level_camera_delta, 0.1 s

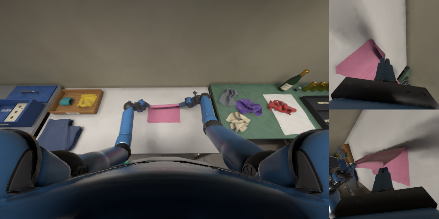R 142 820 517, -71 69 14, 70 71 1, 2. L -150 820 518, 44 72 54, 45 -69 56, 2. Base. Head 0 60. Camera 946, 0 87 50, 100 0 0

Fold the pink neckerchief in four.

R500515484498502500498 L499515485500500500499 B500500500
